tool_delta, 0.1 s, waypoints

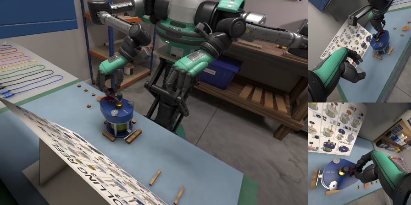R -121 337 493, -2 100 -1, -91 -2 -41, 14, tips 16 32 124, 23 59 125, 7 63 125, -10 41 57, -22 42 51. L 113 263 429, -2 100 -1, 90 3 43, 33, tips 15 -23 124, 23 -71 126, 6 -71 125, -10 -40 66, -21 -39 60. Base. Camera 525, 8 60 79, 99 -12 0

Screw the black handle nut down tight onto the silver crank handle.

R499500500499499525487t500501500i500500499m500499499r501499501l501499501 L501499500499500500501t500500500i500499500m500500500r500500500l501500500 B500500500
